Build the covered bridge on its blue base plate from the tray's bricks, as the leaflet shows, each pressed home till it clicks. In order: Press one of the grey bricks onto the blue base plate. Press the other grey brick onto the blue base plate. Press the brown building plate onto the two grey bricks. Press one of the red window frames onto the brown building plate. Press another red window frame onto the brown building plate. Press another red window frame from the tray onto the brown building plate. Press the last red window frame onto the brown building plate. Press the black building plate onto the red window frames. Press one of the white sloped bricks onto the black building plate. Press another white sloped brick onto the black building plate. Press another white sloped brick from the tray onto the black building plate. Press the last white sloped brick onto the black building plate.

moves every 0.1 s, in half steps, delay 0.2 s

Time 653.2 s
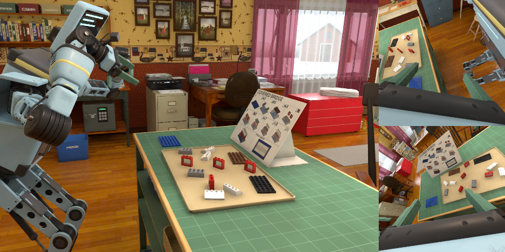C514 R453527533571554545526538412110e405555458 L418549636510563423407534516110e383569724

hold
R500494500 L500494500e497492503
R497482500e499484501 L500482500e491476506
R497468500e496470501 L497468500e487458507
R497456500500500497500e496458501 L497456500500500497500e486446506
R497446500e499452504 L500446500e493444501
R499442499e499448504 L500444500e496444499
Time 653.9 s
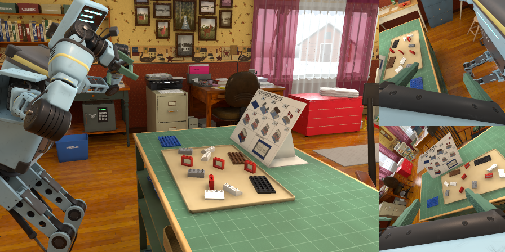C514 R452522533571554545527538412110e405551459 L418543636510563423408535516110e381563724

R500452500e493452501 L500454500e492448500
R499456501e492456500 L499456499e489450500
R499454501e489454500 L497454500e489450500
R500458500e484456498 L499458501e486452500
R499462499e483458497 L500462500e483454500
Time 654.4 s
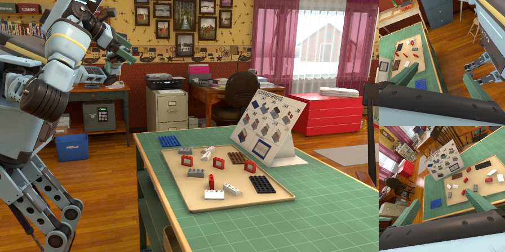C514 R452506533572553545527538412110e403535459 L417527635511563423408536516110e379545724

R500462500e483458500 L501460499e484452498
R503468500e480460500 L501466501e482454498
R506482500e475468497 L503480500e476462498
R506498500500500503500e483484497 L506496500500500503500e484482498
R506506500
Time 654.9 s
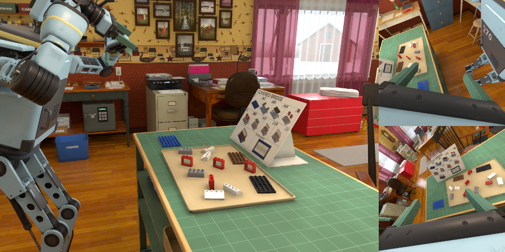C514 R452497533572553545527538412110e399526459 L417518636511563423408536516110e375535724

L503506500
hold
hold
L497496500
B501499499
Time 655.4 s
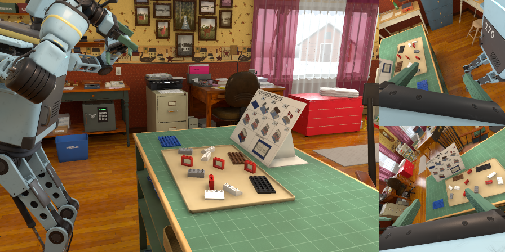C514 R453498533571554545527539412110e397524459 L418519636510563423408534516110e373533724

B504496497
B507492495
B511488492
B514484490
B517481487
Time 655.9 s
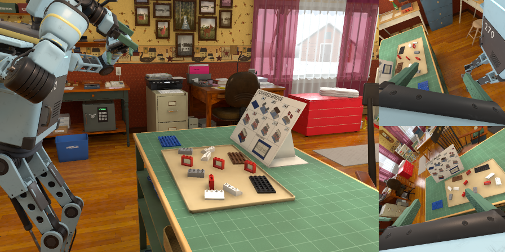C514 R454497530572554544526538411110e398524457 L421519633509563423408535517110e376532722

B520478485
B523475483
B525472482
B527470480
B529468478
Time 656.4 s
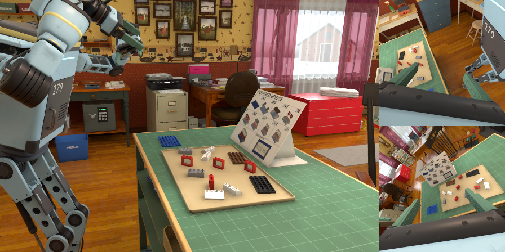C514 R463497512574554540521538410110e401524443 L435519616505563423409535522110e394532709

B531465477
B532464476
B533463475
B533462475
B534461475
